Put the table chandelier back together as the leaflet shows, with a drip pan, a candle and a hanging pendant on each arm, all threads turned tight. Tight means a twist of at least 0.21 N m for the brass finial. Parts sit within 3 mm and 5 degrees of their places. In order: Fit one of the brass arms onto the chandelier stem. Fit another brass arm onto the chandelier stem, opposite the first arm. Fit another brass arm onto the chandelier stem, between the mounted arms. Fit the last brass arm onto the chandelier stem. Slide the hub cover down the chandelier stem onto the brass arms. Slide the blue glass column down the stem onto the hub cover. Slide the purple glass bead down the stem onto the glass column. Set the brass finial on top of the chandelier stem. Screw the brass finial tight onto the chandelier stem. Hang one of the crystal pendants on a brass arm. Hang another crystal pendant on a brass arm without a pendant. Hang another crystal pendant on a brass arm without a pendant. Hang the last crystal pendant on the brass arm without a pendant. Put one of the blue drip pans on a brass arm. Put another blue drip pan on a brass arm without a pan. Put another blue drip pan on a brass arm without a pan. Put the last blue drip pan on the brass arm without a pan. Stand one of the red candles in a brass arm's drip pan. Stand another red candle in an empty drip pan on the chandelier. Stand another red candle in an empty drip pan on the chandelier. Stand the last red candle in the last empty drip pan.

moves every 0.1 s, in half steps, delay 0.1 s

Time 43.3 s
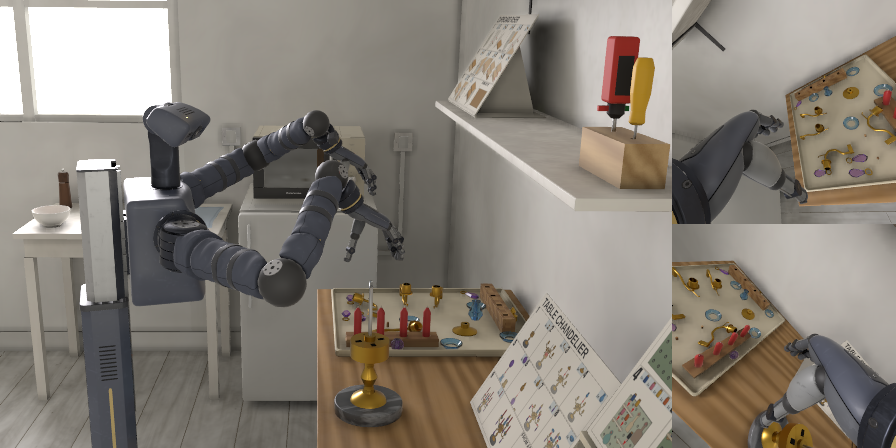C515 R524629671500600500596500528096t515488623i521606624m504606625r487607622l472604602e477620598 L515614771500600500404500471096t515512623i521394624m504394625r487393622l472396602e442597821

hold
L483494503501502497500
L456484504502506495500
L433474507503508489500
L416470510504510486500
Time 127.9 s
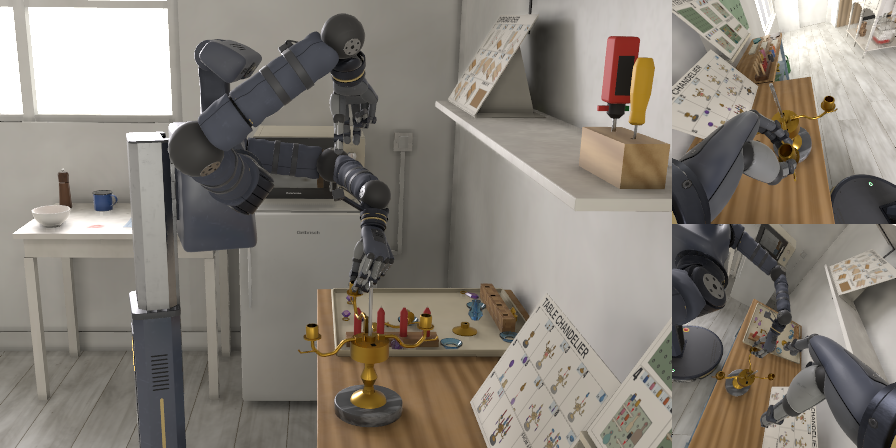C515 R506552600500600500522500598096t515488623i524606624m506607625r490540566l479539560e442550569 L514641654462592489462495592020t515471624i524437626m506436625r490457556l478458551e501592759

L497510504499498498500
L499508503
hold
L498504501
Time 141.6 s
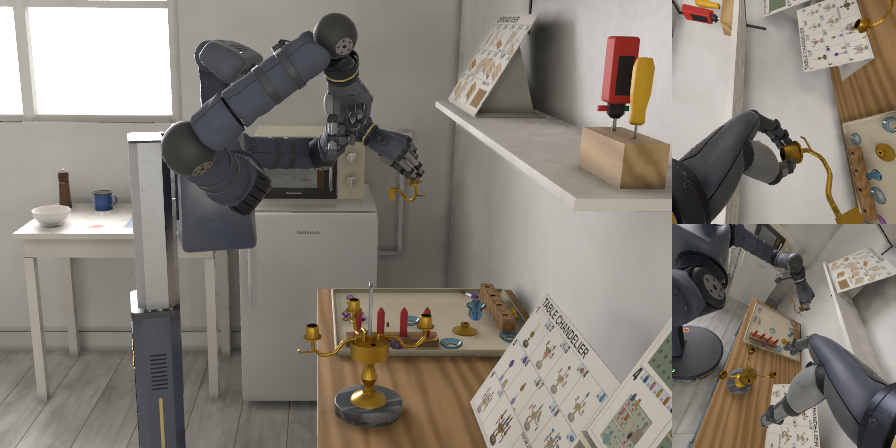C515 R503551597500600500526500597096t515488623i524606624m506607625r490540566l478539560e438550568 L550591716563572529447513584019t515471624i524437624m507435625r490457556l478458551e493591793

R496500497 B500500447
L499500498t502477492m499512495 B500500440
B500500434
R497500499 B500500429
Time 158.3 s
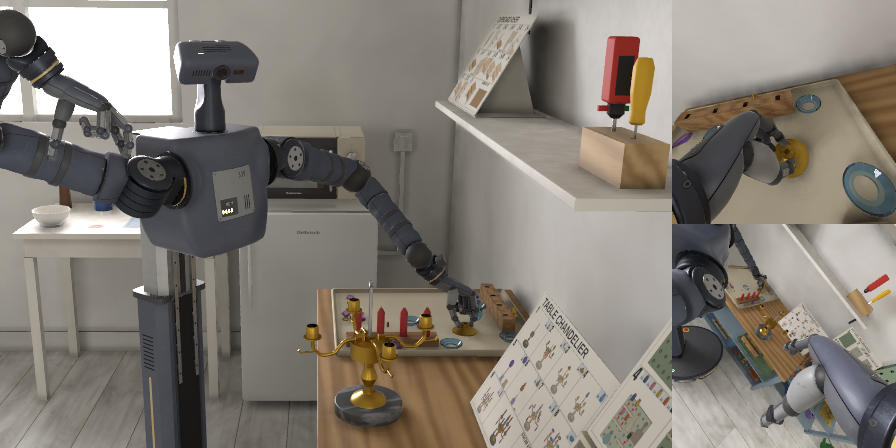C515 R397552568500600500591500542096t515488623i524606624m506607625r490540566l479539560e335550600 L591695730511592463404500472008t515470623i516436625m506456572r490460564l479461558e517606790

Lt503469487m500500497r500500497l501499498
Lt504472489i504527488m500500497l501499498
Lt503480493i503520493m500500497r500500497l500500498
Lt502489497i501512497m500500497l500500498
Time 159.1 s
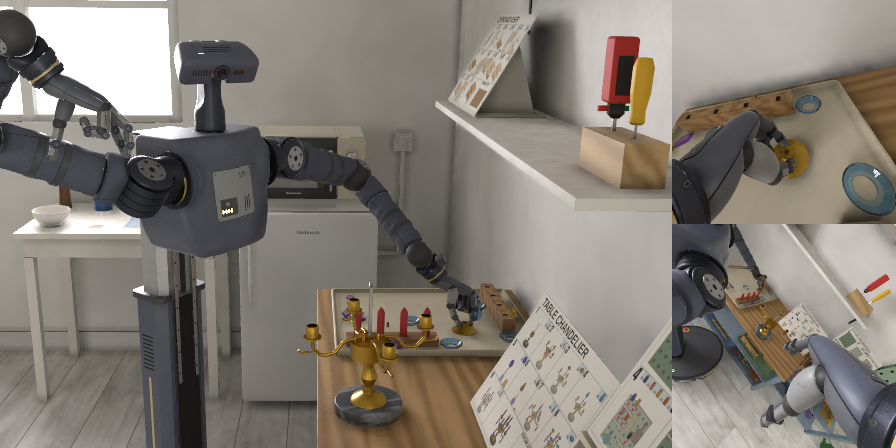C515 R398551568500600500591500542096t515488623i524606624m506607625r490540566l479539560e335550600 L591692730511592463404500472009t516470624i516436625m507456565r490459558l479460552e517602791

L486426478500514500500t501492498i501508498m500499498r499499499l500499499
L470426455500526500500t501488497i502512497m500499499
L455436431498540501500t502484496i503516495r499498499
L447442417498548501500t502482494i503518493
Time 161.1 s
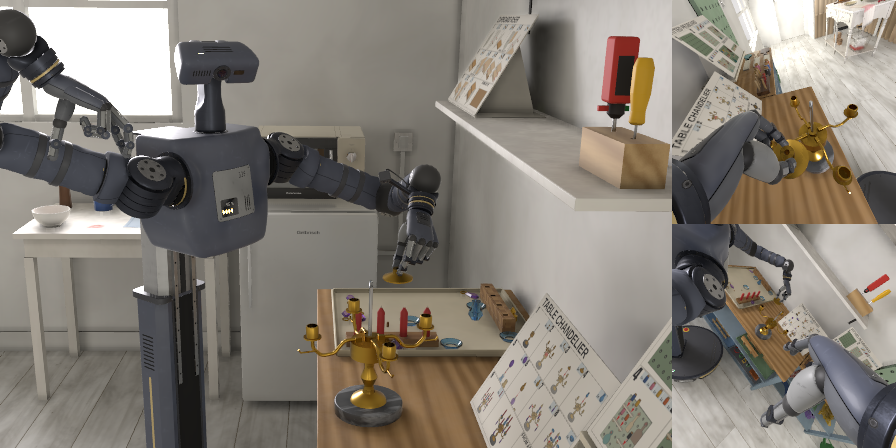C515 R398551568500600500591500542096t515488623i524606624m506607625r490540566l479539560e335550600 L536627647462592494484499599009t516470624i515436625m507455562r490457556l478458551e541614746

L445448418498546501500
L454466429498540501500
L464486442499532498500t501486496i502513496
L479510466499518498500t501485496i502514496
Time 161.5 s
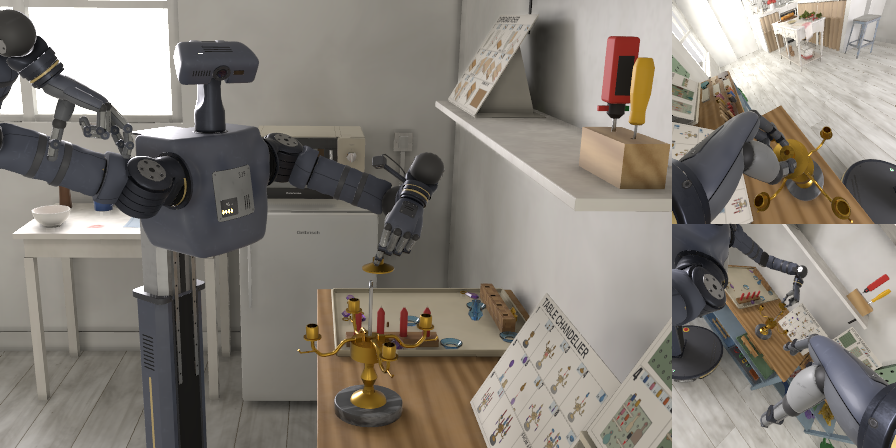C515 R397552568500600500591500542096t515488623i524606624m506607625r490540566l479539560e335550600 L523617628462592509522500598009t515471624i516437625m507455562r490457556l478458551e543609715

L491526489e497506495
L498520501498500501500
L502506503t501487496
Lt501488496i502513496
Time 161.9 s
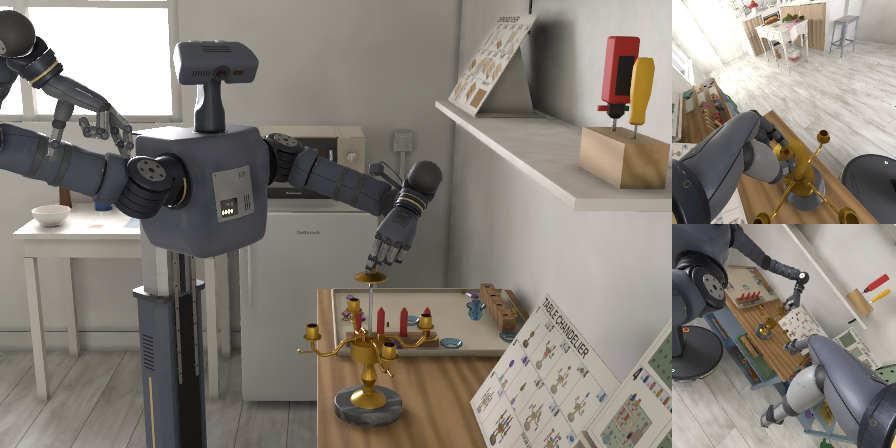C515 R397552568500600500591500542096t515488623i524606624m506607625r490540566l479539560e335550600 L521620625463592511527500596009t515470624i516436625m507455562r490457556l478458551e543610714

Lt501489497i502512497
L499498498t501490497i501511497
Lt501489497
Lt501490497
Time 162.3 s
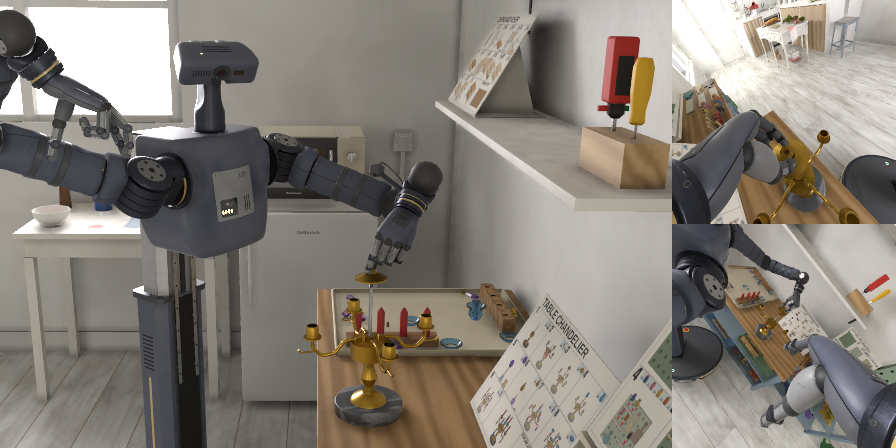C515 R397552568500600500591500542096t515488623i524606624m506607625r490540566l479539560e335550600 L521621625463592510527500596009t515470624i516436626m507455562r490457556l478458551e543610714

hold
Lt501491498i502510497
hold
L501502502t501490498
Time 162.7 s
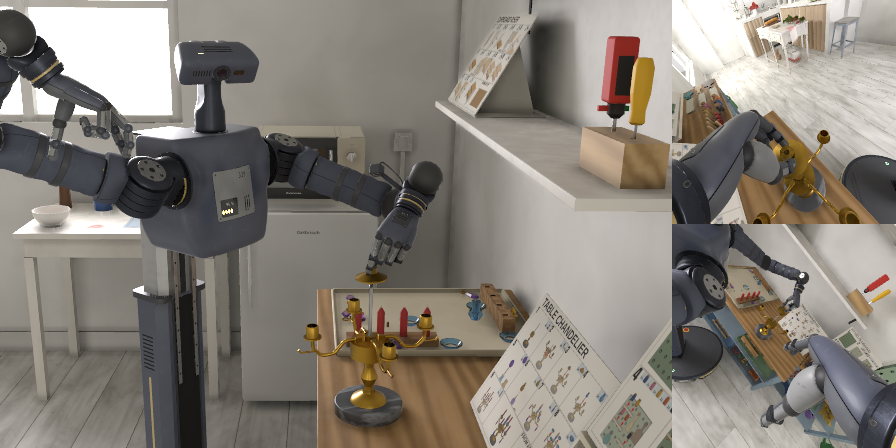C515 R397552568500600500591500542096t515488623i524606624m506607625r490540566l479539560e335550600 L521620625463592510527500596009t515470624i515436625m507455562r490457556l478458551e543610714

L501508502499500503500
L501512502497500504500t501488497i501510497
L501514502
L501510502t501490497
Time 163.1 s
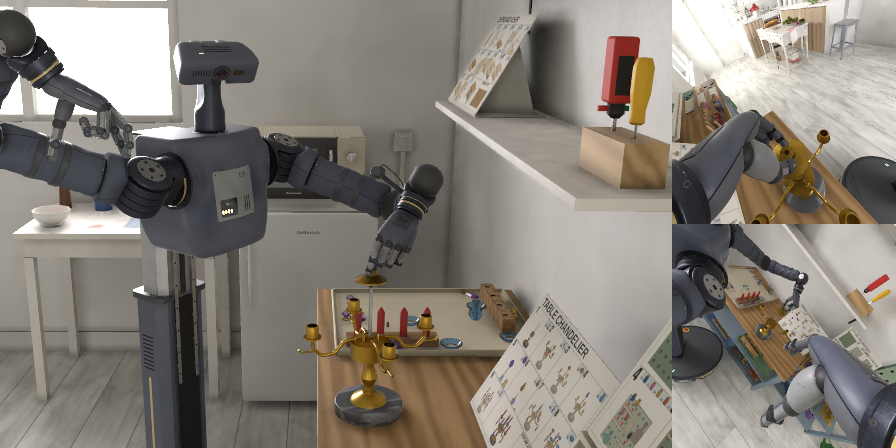C515 R397552568500600500591500542096t515488623i524606624m506607625r490540566l479539560e335550600 L521622625461592509527501596010t515471624i516437625m507455562r490457556l478458551e542612715

hold
L500500500
hold
Lt501488497
L500508500i502511497
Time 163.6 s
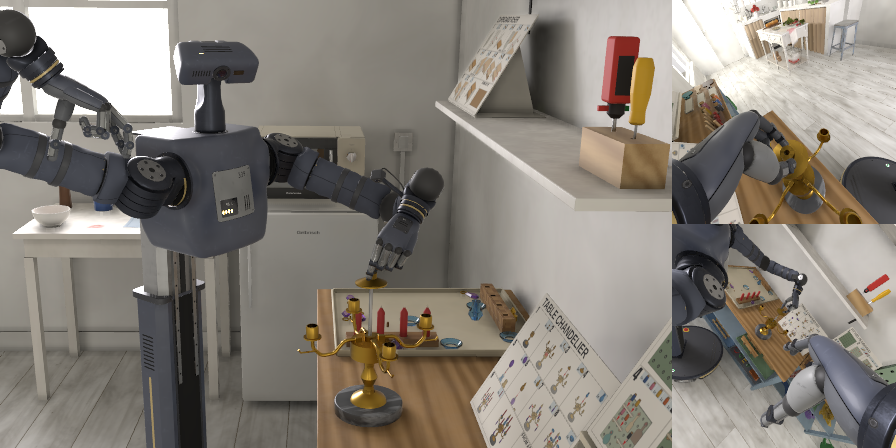C515 R397552568500600500591500542096t515488623i524606624m506607625r490540566l479539560e335550600 L522623625461592509527502596010t515471624i515437625m507455562r490457556l478458551e542613715

L500524500503500501500
L500544500
L500560500
L500568500
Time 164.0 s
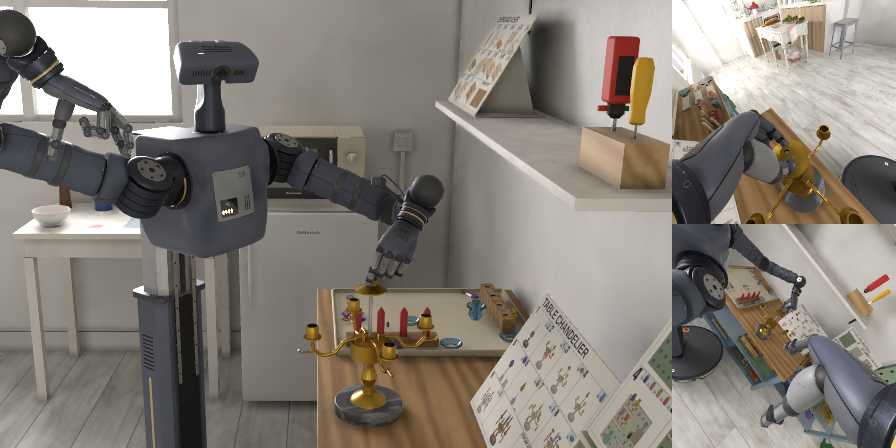C515 R397552568500600500591500542096t515488623i524606624m506607625r490540566l479539560e335550600 L521629625461591510527500596009t515470624i516436625m507455562r490457556l478458551e541615716

L500570500
L501568502
L499564503
L498552501
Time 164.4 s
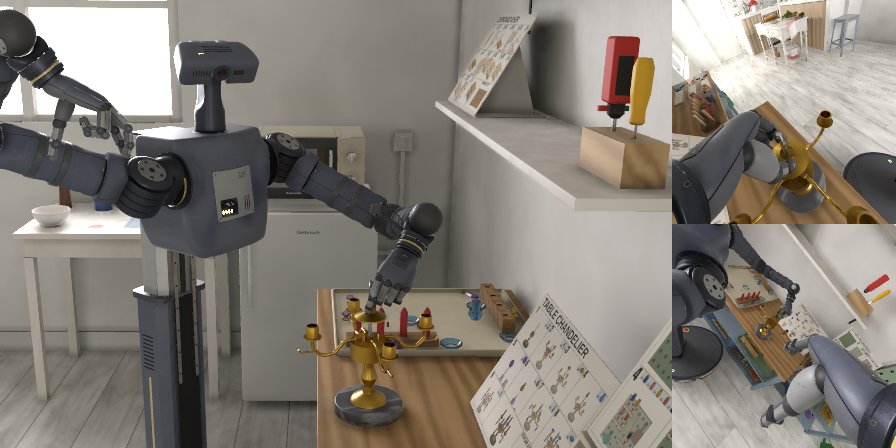C515 R397552568500600500591500542096t515488623i524606624m506607625r490540566l479539560e335550600 L522644625461591510527501596009t515470624i516436625m507455562r490457556l478458551e538622718

L500536500
L500520500t501495499i501505499
L500508500t501500500i500501500
Lt500501500i500498500
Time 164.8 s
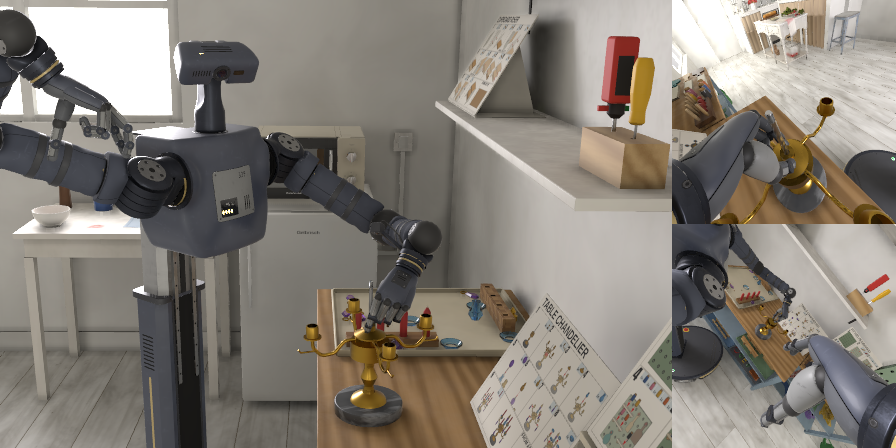C515 R397551568500600500591500542096t515488623i524606624m506607625r490540566l479539560e335550600 L522653625461591510527501596010t515471624i516436626m507455562r490457556l478458551e536625719

Lt500503500i500497500
Lt499504500i500496500
Lt500505500i500495500m500501503r500501502l500501501
Lt500505500m500501507r501503503l500501503
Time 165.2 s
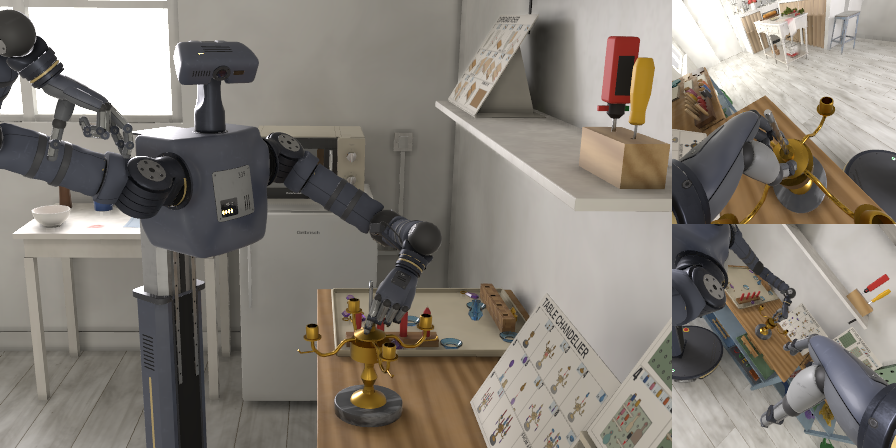C515 R397552568500600500591500542096t515488623i524606624m506607625r490540566l479539560e335550600 L521653625461591510527500596015t515474624i516432626m507455563r490457556l478458551e536626719

Lt500502500i499498500m500501508r500502506l500501503
Lt500501500m500501507r500501504l501501506
Lm500500505l501501505
Lm500500502r500500502
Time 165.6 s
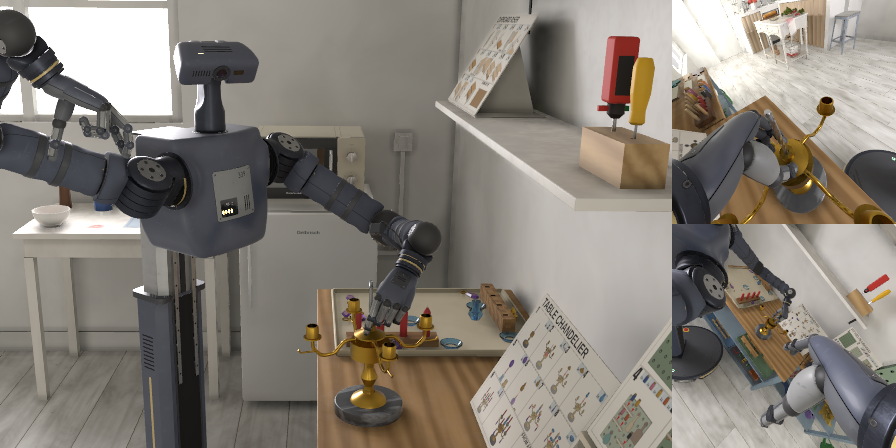C515 R397552568500600500591500542096t515488623i524606624m506607625r490540566l479539560e335550600 L521653625461591510527501596019t515477624i515429626m507457572r490460562l479460557e536626719

Lm500500502r500500502l500501502
Lr500500502
Lr500500502
Lr500500502
L500488500r500500502
L500468500
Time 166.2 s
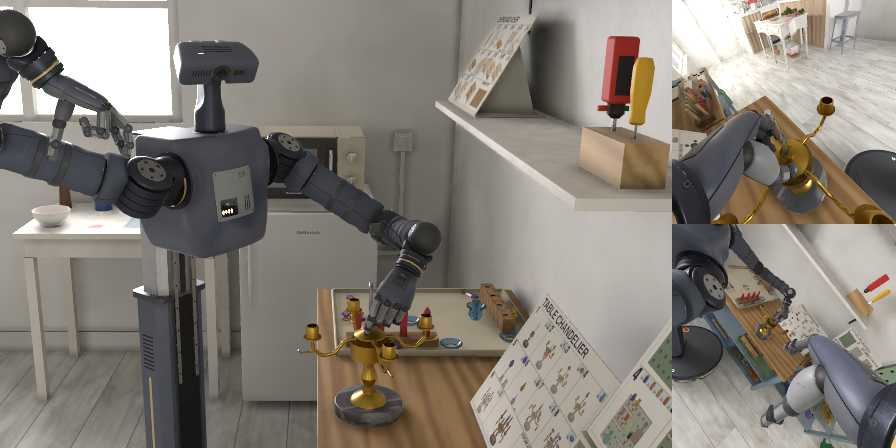C515 R397552568500600500591500542096t515488623i524606624m506607625r490540566l479539560e335550600 L521653625461591510527501596019t515477624i515429626m507457574r490460565l478461559e536626719

L500440500
L500412500
L501392502e524448486
L501382502
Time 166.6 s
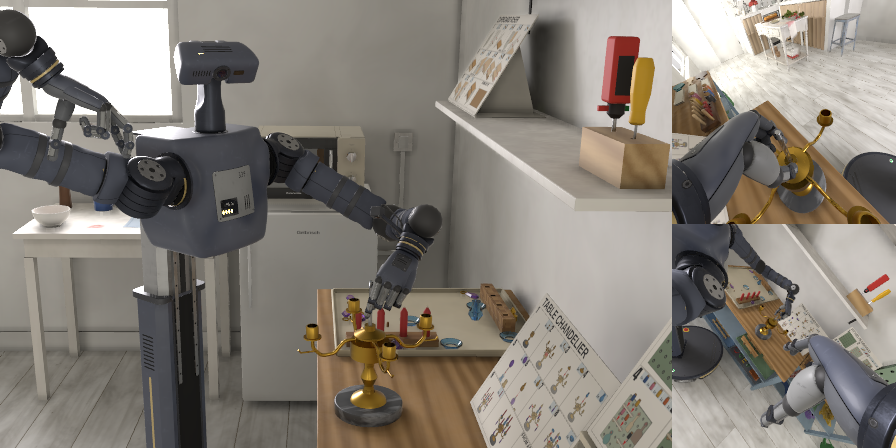C515 R397552568500600500591500542096t515488623i524606624m506607625r490540566l479539560e335550600 L521638625461591510527501596019t515477624i515429626m507457574r490460566l478461559e540618717

L506386510502496499500
L515400526502488499500
L531432552500476500500
L546472575498464501500
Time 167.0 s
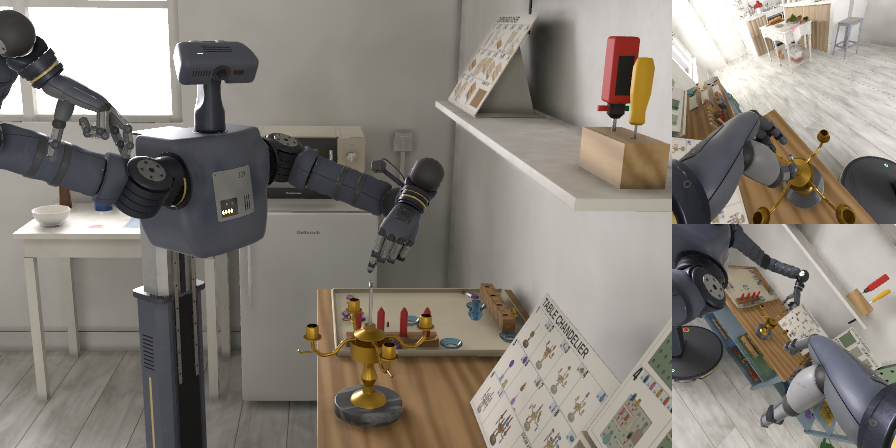C515 R397552567500600500591500542096t515488623i524606624m506607625r490540566l479539560e335550600 L523616628461592509522500597019t515477624i515429626m507457574r490460566l478461559e544609717

L556512593500456500500
L559536598500452500500
L559550598499450498500
L559554598501452497500
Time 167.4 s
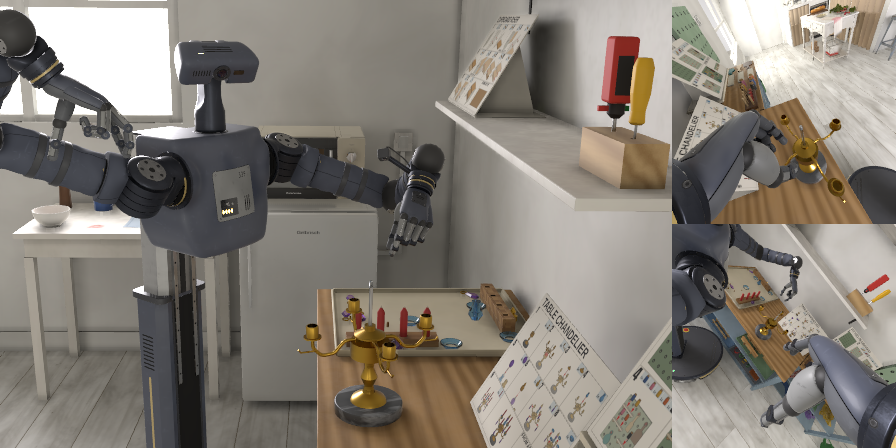C515 R398551568500600500591500542096t515488623i524606624m506607625r490540566l479539560e335550600 L535616646461592496490501600019t515477624i515429626m507457574r490460566l478461559e543610742

L558552596502452499500e455478633
L558552596502452499500
L559554598502452499500
L559554598502450499500
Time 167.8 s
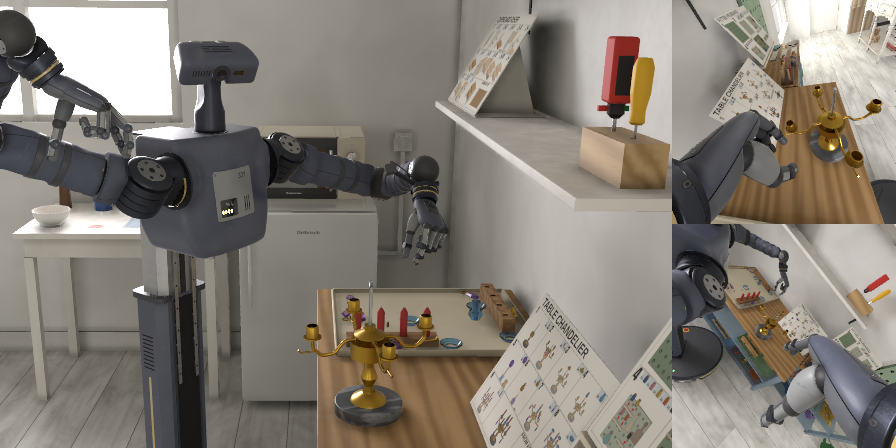C515 R397552568500600500591500542096t515488623i524606624m506607625r490540566l479539560e335550600 L548628667467593482454501589019t515477624i515429626m507457574r490460566l478461559e533606771

L559552598502450499500
L558552596501452497500
L557552594501452497500
L557552594502450499500
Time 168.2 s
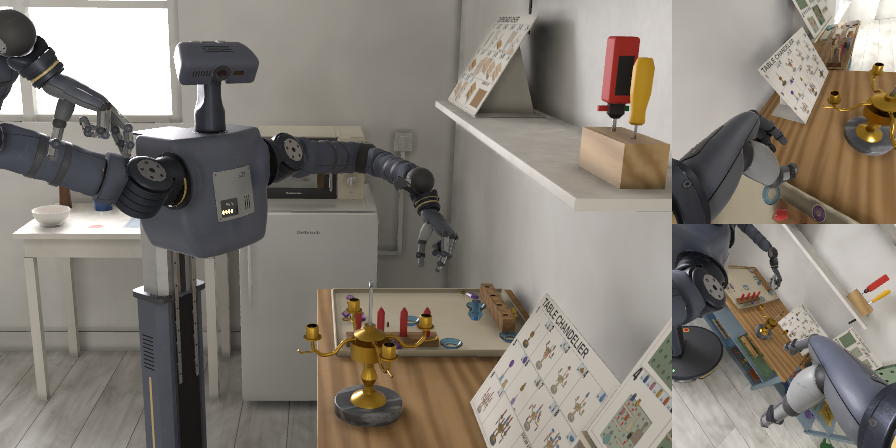C515 R397551568500600500591500542096t515488623i524606624m506607625r490540566l478539560e335550600 L562640688476593472424500566019t515477624i515429626m507457574r490460566l478461559e521590790

L558554596502450499500
L558554596502452499500
L558552596502452499500
L557552594503450501500
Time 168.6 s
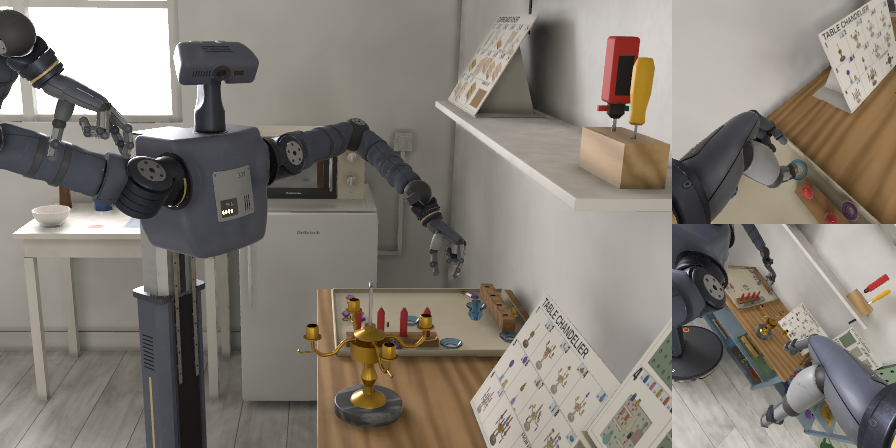C515 R397552568500600500591500542096t515488623i524606624m506607625r490540566l479539560e335550600 L575652709489593466406501533019t515477624i515429626m507457574r490460566l478461559e516576795

L557552594503450501500
L559554593502450499500
L558554592502450499500
L557552590502450499500
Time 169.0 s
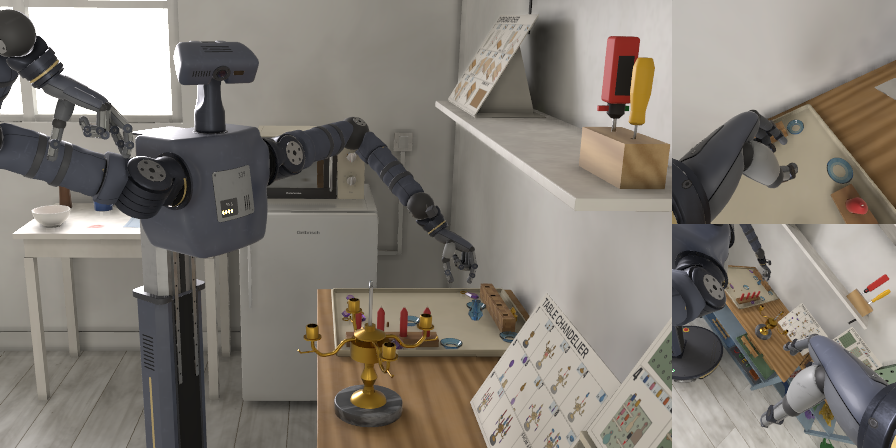C515 R397552568500600500591500542096t515488623i524606624m506607625r490540566l479539560e335550600 L588664730501594465400500496019t515477624i515429626m507457574r490460566l478461559e515577795

L554550585502454499500
L549550576503458501500
L536548556501468502500
L517542527500484500500
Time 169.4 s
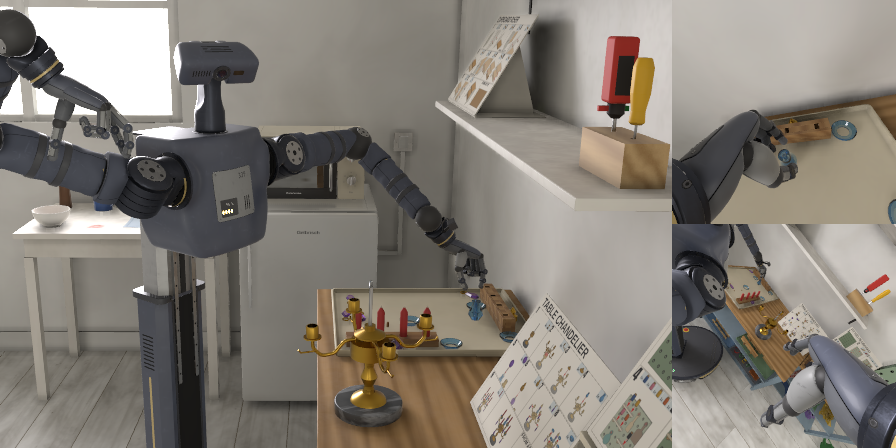C515 R397551568500600500591500542096t515488623i524606624m506607625r490540566l479539560e335550600 L601676750514594469408500460019t515477624i515429626m507457574r490460566l478461559e518586793

L507530508502494499500
L500514500
hold
hold
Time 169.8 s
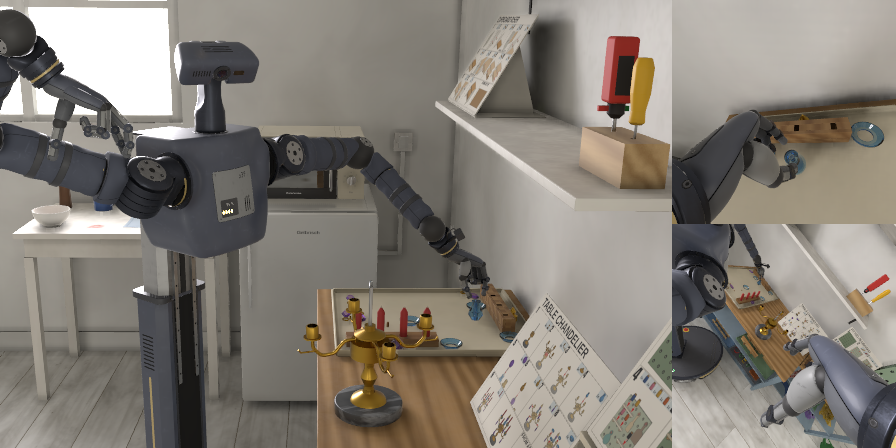C515 R398551568500600500591500542096t515488623i524606624m506607625r490540566l479539560e335550600 L603681753515594470410500456019t515477624i515429626m507457574r490460566l478461559e519590792

hold
L502516499498500501500
L501532497
L499532498
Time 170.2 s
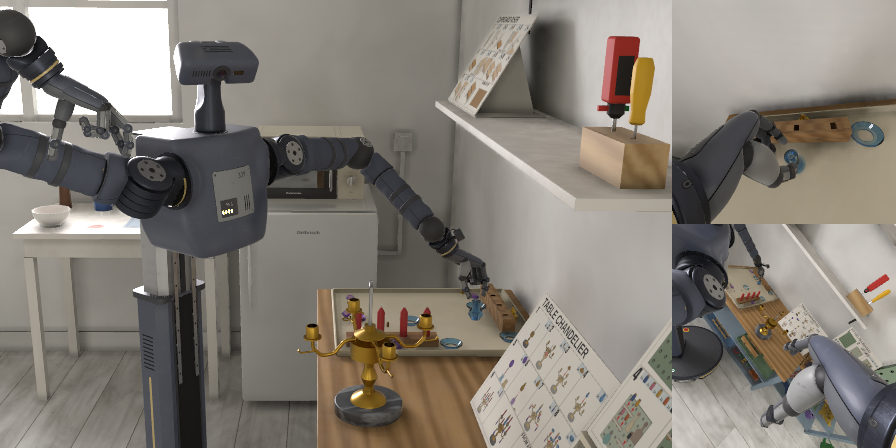C515 R397552568500600500591500542096t515488623i524606624m506607625r490540566l479539560e335550600 L603683753515594470410500456019t515477624i515429626m507457574r490460566l478461559e519591792

L500522500
L500512500
hold
hold
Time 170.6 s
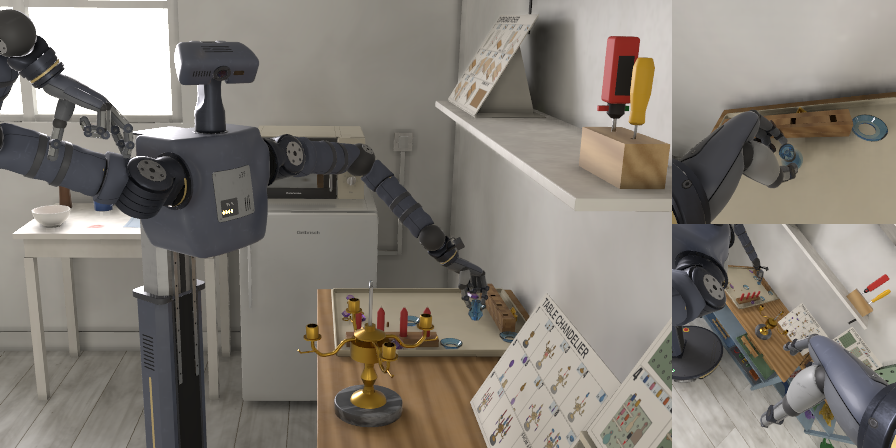C515 R398552568500600500591500542096t515488623i524606624m506607625r490540566l479539560e335550600 L603688752515594469410500456019t515477624i515429626m507457574r490460566l478461559e519594791

Lt500496500i500506500
Lt500490500
Lt500495500i500507500
Lt500496500i500506500
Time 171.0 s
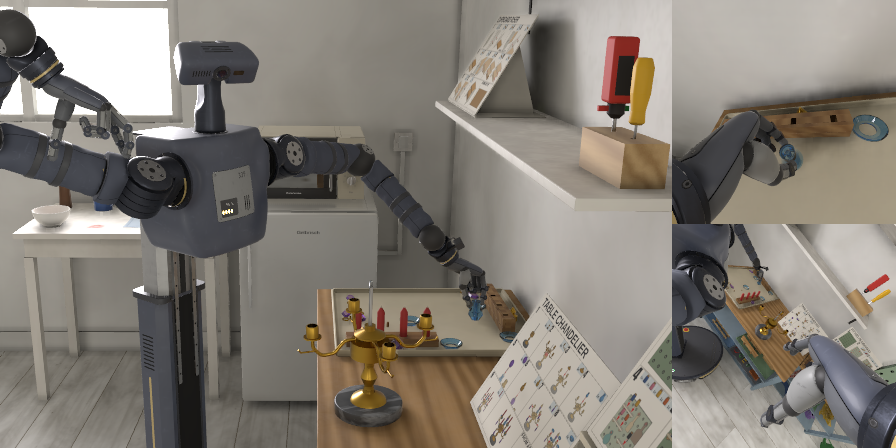C515 R397552568500600500591500542096t515488623i524606624m506607625r490540566l479539560e335550600 L603688752515594469410500456011t515472624i515434626m507457574r490460566l478461559e519595791

Lt500501500i500503500
Lt501489497i502512496m500500499r500500499l501500499
Lt502478492i504522491m500500497r500500497l501499498
Lt502475491i504523490l501499497
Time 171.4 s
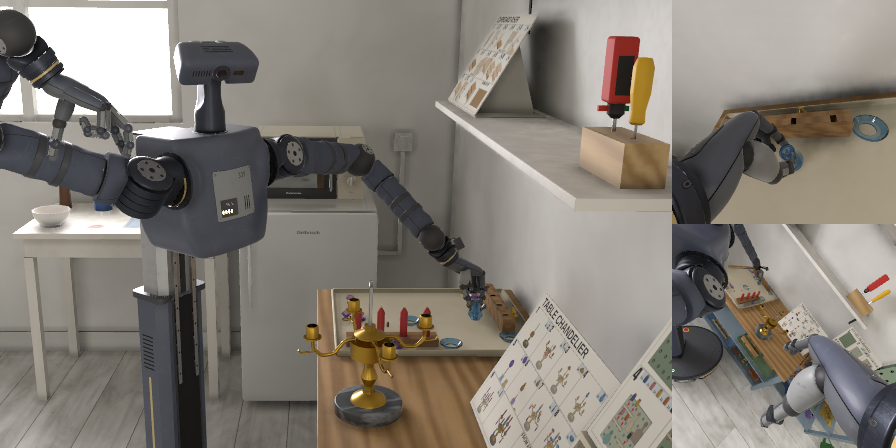C515 R397552568500600500591500542096t515488623i524606624m506607625r490540566l479539560e335550600 L603688752515594469410500456007t515470624i516439625m507457573r490460565l479461559e519594791

Lm500500497r500500497
Li504521491m500500497r500500497l500500498
Lt503478492m500500497l500500498
L500496500t502479493i503520492m500500497r500500497l500500498
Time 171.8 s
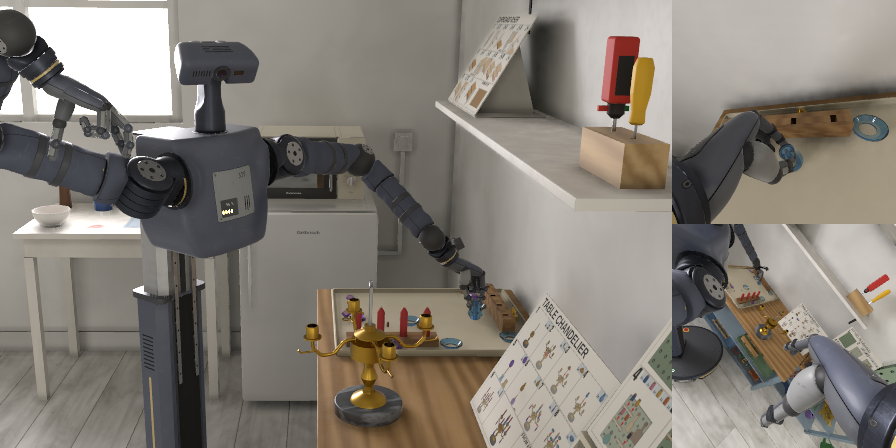C515 R397552568500600500591500542096t515488623i524606624m506607625r490540566l479539560e335550600 L603688752515594469410500456006t515469624i516439625m507457570r490460562l479460556e519595791

L500480500t502480494i503519493m500500497l500499498
L497460495499502498500t502481494i503518493m500500497r500499497l500499498
L481452469499512498500t502482494i503517494m500500497l500499498
L463452441500524500500t502483495i503516495m500500497r500499498l500499498
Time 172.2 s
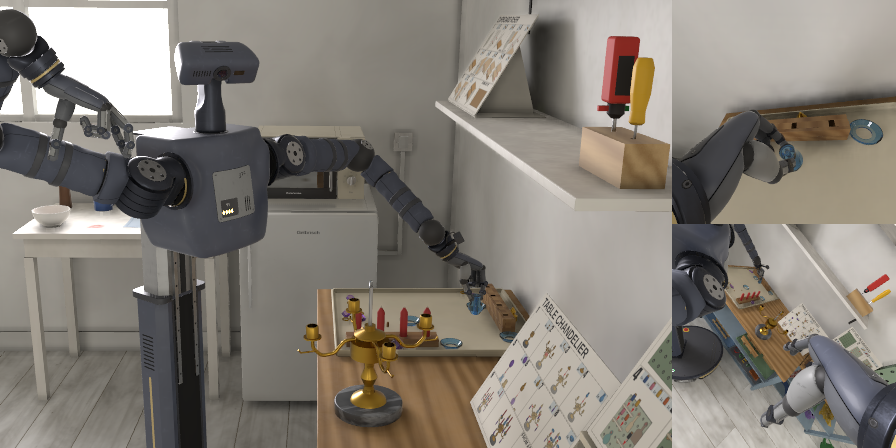C515 R398551568500600500591500542096t515488623i524606624m506607625r490540566l479539560e335550600 L602683751515594469409500458006t515469624i515439625m507457566r490459559l478459553e519591792

L451450424500532500500t502485495i503515495m500499498r500499498
L446446415500536500500l500499499
L445444409500538500500t502487496i502514495m500499499r500499499
L444444407500540500500i501514495r499499499
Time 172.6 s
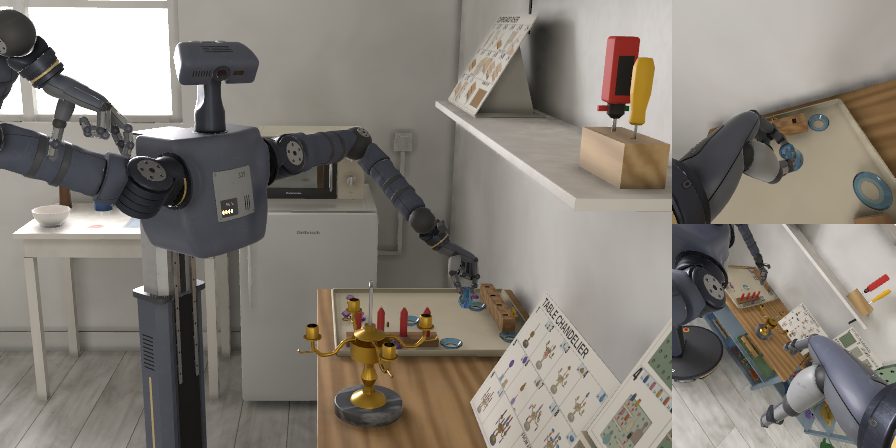C515 R397552568500600500591500542096t515488623i524606624m506607625r490540566l479539560e335550600 L591671734507594467402501481006t515469624i516438626m507456563r490458556l478458551e517583794

L442444408498540501500
L442444408498540501500t501486496i502515495r500499499
L443444406500540500500
L442444404500540500500
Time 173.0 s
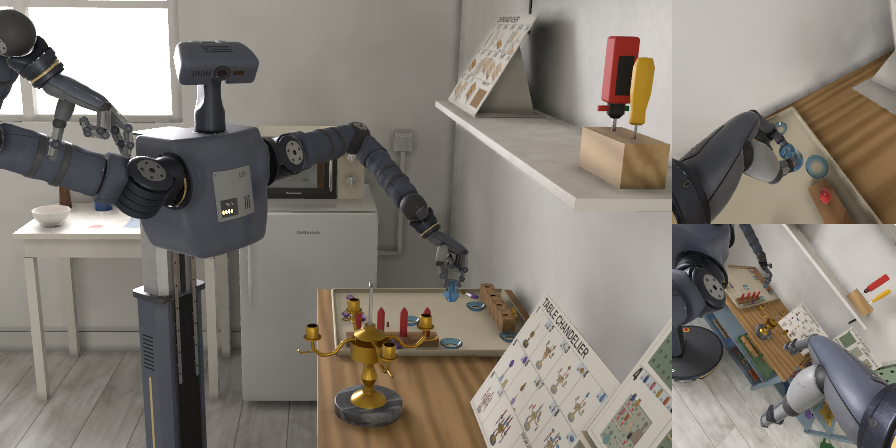C515 R397552568500600500591500542096t515488623i524606624m506607625r490540566l479539560e335550600 L578659713497594466401501511007t516469624i515438625m507455563r490457556l478458551e516579795

L443444406500540500500
L443444406500540500500
L441444407498540501500
L441444407498540501500e532554466
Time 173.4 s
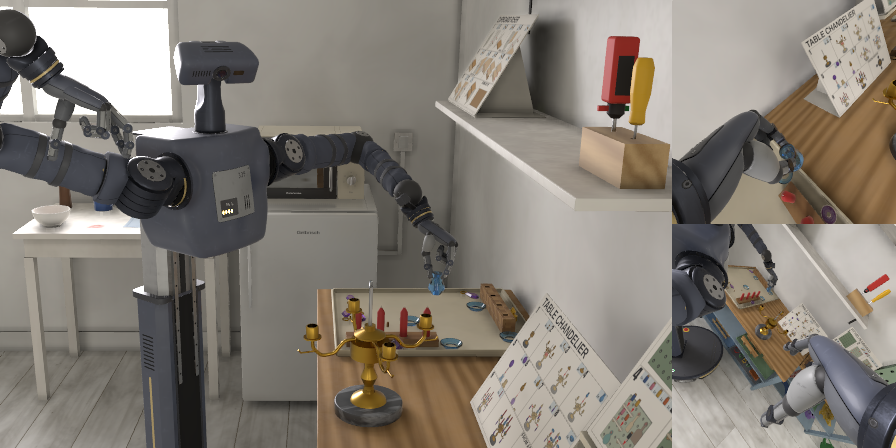C515 R397552568500600500591500542096t515488623i524606624m506607625r490540566l479539560e335550600 L564646692487594469409501540007t516469624i516438625m507455563r490457556l478458551e519586793

L443444406500540500500e543556449
L444442403500540500500e548564434
L442444404498540501500e551560419
L442444404498538501500
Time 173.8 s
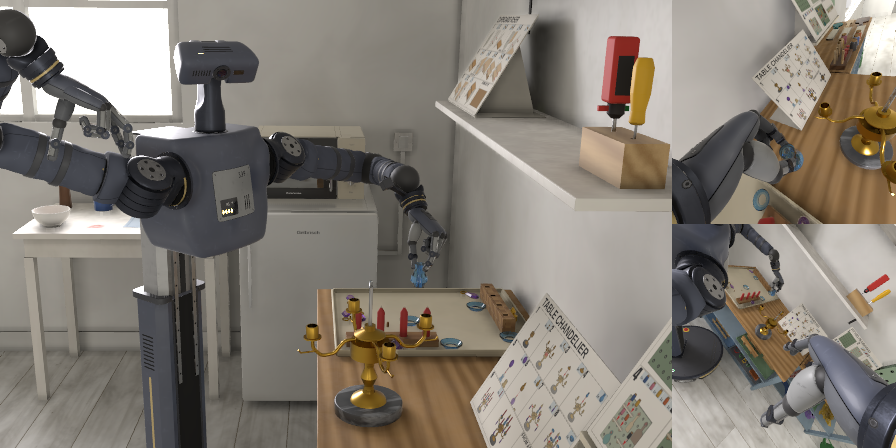C515 R397552568500600500591500542096t515488623i524606624m506607625r490540566l478539560e335550600 L549633669477594475428501569007t516469624i516438625m507455563r490457556l478458551e531602777

L443444406500538500500
L442444404499540498500
L442444404499540498500
L440442405498538501500
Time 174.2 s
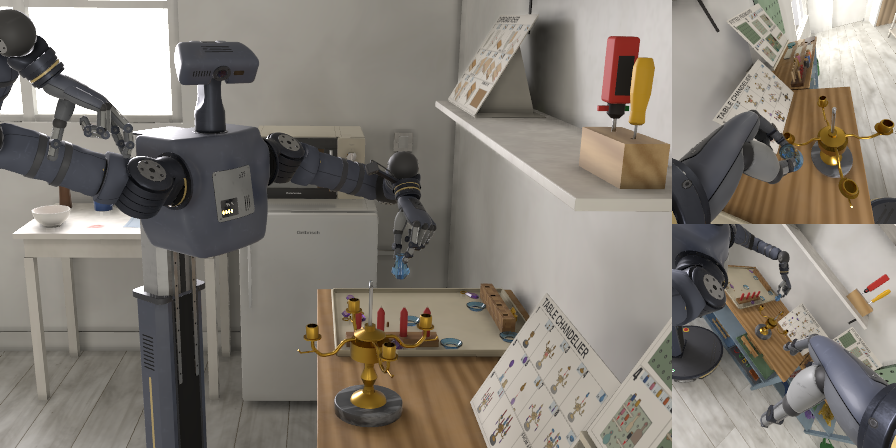C515 R398551568500600500591500542096t515488623i524606624m506607625r490540566l479539560e335550600 L538622651472594482449502586007t516469624i516438625m507455563r490457556l478458551e539608759

L443446410498536501500
L447452417500534500500
L455466427500530500500
L462484439498526501500
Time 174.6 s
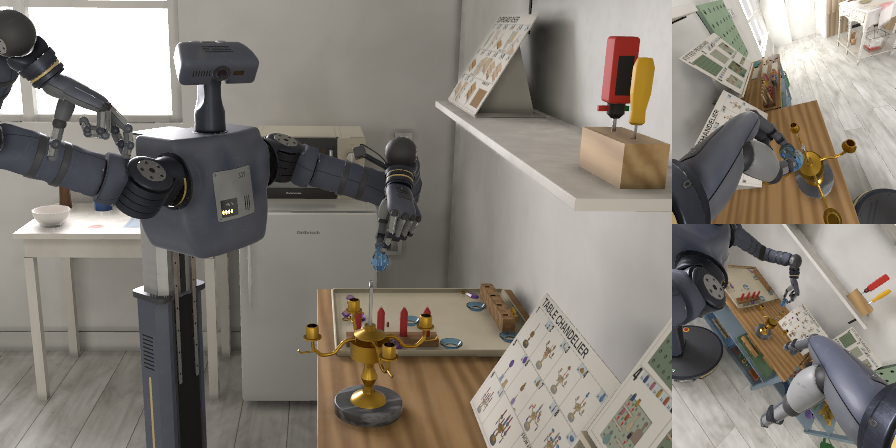C515 R397552568500600500591500542096t515488623i524606624m506607625r490540566l479539560e335550600 L526611632468594490474501597007t516469624i516438625m507455563r490457556l478458551e545607732

L477510462498516501500
L492526486
L500522500
hold
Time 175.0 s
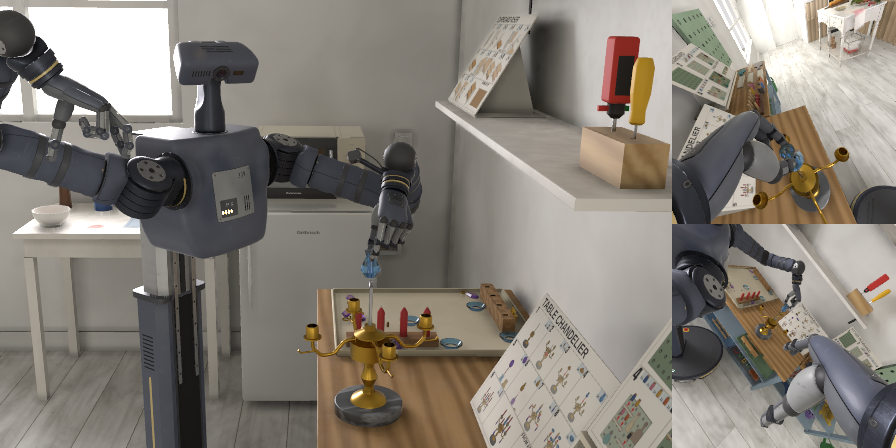C515 R397552567500600500591500542096t515488623i524606624m506607625r490540566l479539560e335550600 L521613624467594493484501599007t516469624i516438625m507455563r490457556l478458551e545607721

hold
hold
hold
hold
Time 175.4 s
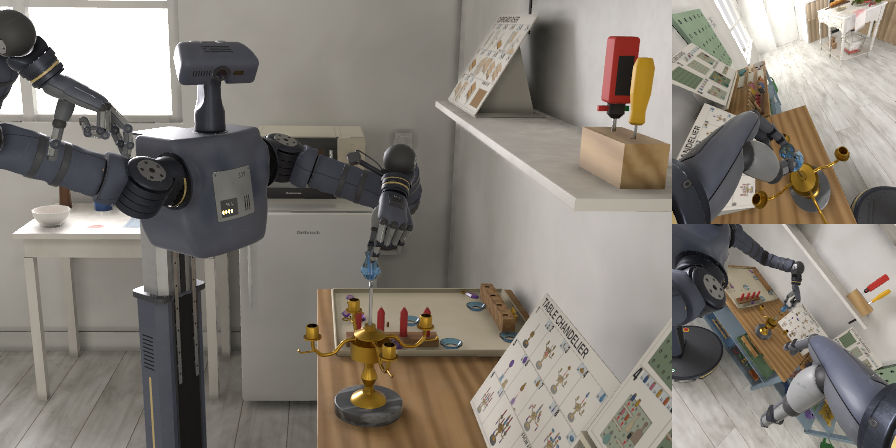C515 R397552568500600500591500542096t515488623i524606624m506607625r490540566l479539560e335550600 L521614625467594493483502599007t516469624i516438625m507455563r490457556l478458551e545608722

hold
hold
hold
L501506502
L502514503
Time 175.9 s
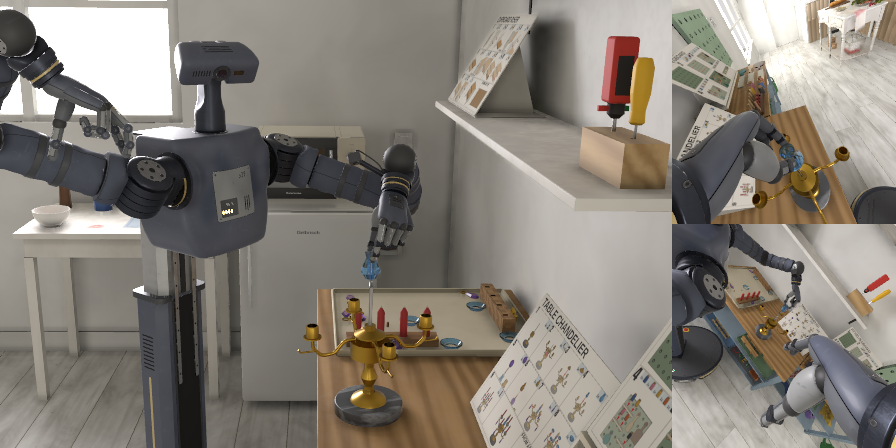C515 R397552568500600500591500542096t515488623i524606624m506607625r490540566l479539560e335550600 L521614625467594493483502599007t516469624i516438625m507455563r490457556l478458551e545608722

L501514502499500498500
L503512501
hold
L500502500
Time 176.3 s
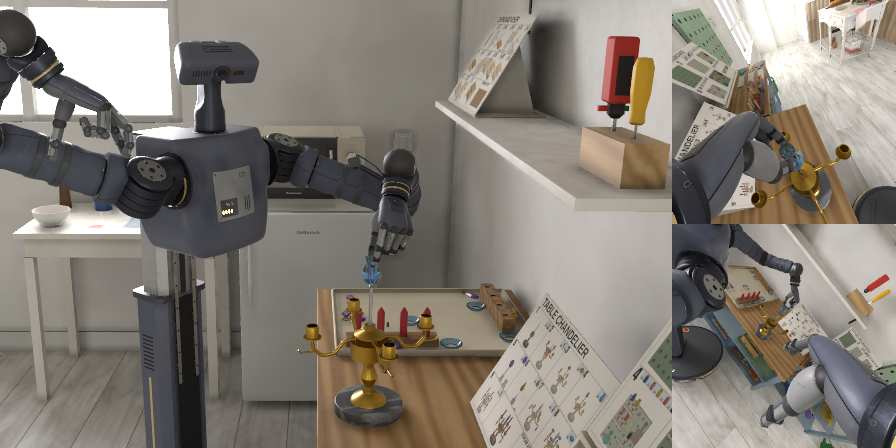C515 R397552568500600500591500542096t515488623i524606624m506607625r490540566l479539560e335550600 L522617625467594492483502599007t515469624i516438625m507455563r490457556l478458551e544610723

hold
hold
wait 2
L498500501
hold
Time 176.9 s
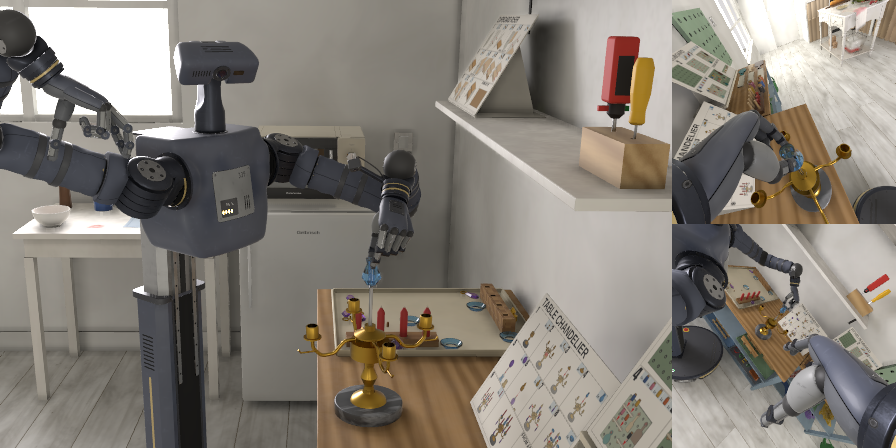C515 R397552568500600500591500542096t515488623i524606624m506607625r490540566l479539560e335550600 L522617625467594492483502599007t515469624i516438625m507455563r490457556l478458551e544610723

hold
hold
L501516502501500502500
L501538502
